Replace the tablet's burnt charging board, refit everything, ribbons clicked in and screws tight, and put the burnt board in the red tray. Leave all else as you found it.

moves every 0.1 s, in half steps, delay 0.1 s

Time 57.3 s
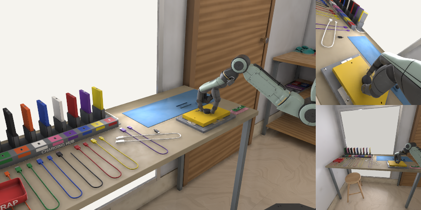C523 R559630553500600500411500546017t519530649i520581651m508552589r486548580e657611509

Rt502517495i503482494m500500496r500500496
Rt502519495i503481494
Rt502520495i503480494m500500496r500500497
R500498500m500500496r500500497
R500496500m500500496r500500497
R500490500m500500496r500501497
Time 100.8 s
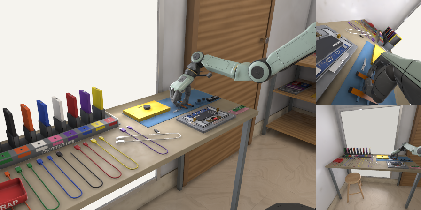C523 R530642587497600497420496441000t522543628i525565630m508552582r487549573e616582552

hold
R500502500i501496499
R500504500t500501499i500500499m500500502r500500502
Rt500498500i499505500m500499504r500499505
Rt500495500i499509500m500498505r500499506
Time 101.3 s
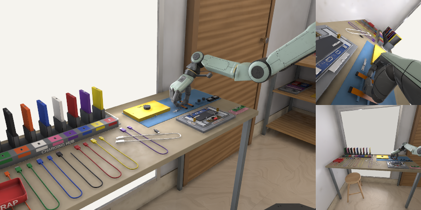C523 R530642587497600497420496441000t522543628i525566630m508552583r487549574e616582552

Rm500499504
Rt500496501m500501503
R499494498t500499501
R502486499
R502478499m500501501
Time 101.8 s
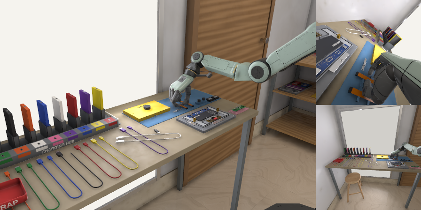C523 R530642587497600497420496441006t522538629i524575631m508552589r487548580e616582552

R502474499500502500500
R507472492500508500500
R512474485500514500500
R521480476500524500500
R529486468500532500500
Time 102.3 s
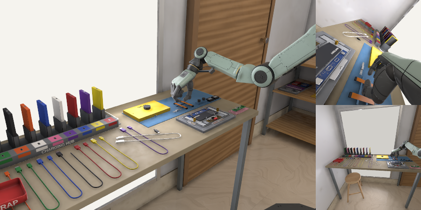C523 R532635586496600498416496446006t522538629i524575631m508553590r487548580e619586549

R531494464500536500500
R530498462498538501500
R532500461498538501500
R533500463501536502500
R533502463501536502500
